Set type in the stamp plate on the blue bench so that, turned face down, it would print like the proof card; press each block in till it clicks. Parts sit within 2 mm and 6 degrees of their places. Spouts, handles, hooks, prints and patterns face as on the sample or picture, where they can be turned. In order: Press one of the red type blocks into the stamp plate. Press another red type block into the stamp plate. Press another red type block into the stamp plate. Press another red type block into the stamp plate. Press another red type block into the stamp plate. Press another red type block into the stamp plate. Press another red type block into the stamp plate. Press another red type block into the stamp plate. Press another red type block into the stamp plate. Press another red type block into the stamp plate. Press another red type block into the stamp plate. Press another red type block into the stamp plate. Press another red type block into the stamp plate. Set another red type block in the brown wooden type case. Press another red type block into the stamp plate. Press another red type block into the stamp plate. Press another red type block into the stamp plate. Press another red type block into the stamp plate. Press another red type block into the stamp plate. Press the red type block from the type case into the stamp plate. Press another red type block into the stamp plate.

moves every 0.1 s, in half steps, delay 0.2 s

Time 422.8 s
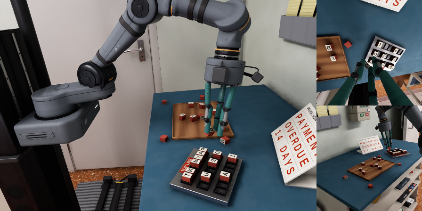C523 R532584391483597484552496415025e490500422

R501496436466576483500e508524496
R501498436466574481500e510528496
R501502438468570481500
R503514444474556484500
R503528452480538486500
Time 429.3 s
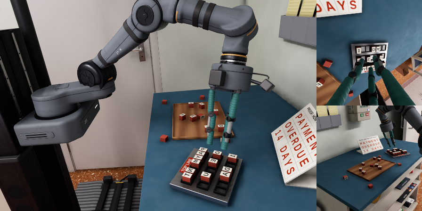C523 R532585379479594474534482408034e493505419

R495504556532424517500
R495504558532424517500
R493502558532424515500
R493502558534422511500
R491502558534422509500
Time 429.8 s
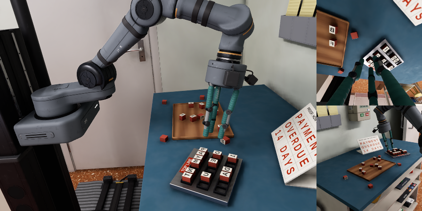C523 R531586394477596486588514454034e493501421

R489502558534422507500
R489502558534424505500
R489500558534424505500
R487500558534422503500
R487498558536422499500
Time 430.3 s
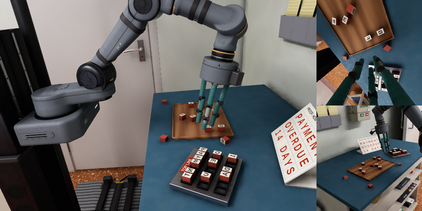C523 R528586410476597499592524531034e491497423

R485498558536424497500
R483498556536424495500
R485498554534424493500
R483498552534424493500
R483498552536424491500
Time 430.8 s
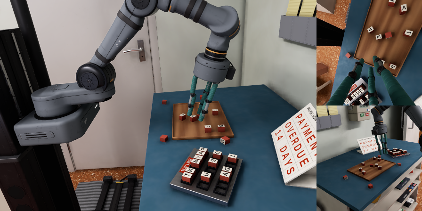C523 R524586426474596511546502589034e489494425

R483498552538424487500
R483498550536426485500
R483498550536426483500
R483502548534432483500
R483508550530442485500
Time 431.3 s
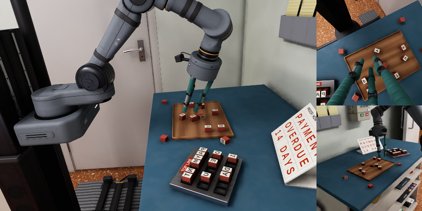C523 R519586440472593523475470592034e487492427

R483516546522456488500
R485522532512476494500
R490518516506492498500
R496510506
hold
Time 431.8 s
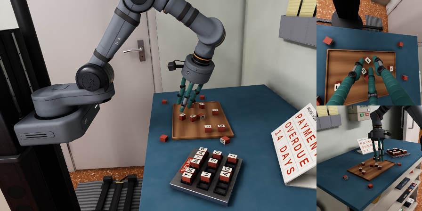C523 R515590451470591530438458566034e486492429

hold
R498510504
R496520508498500500500
R494528510
R492528510
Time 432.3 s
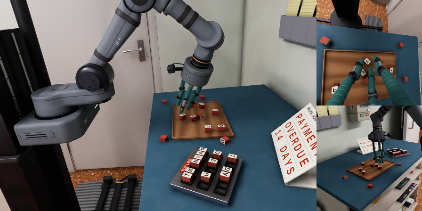C523 R514592452470590531438457566034e487492429

R492522508
R494516504
R498508502
hold
hold
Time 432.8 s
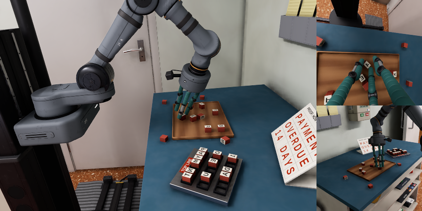C523 R512598454470591530438458566034e489493431

R498502502500500500466
hold
hold
hold
hold
hold
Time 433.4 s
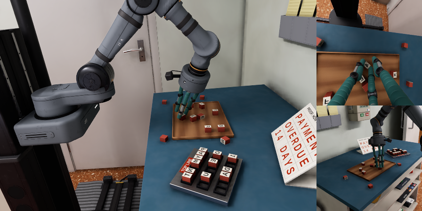C523 R512598455470591530438458566027e489493432

hold
hold
hold
R500486500
R500470498
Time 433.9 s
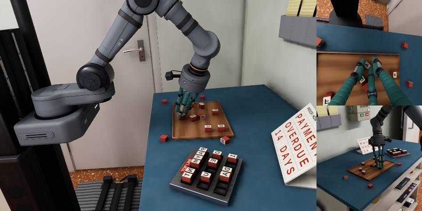C523 R512598455470591530438458566026e489493432

R502454492500502498500
R508446480498508498500
R517454454496520500500
R525470426494532500500
R532484407494544498500
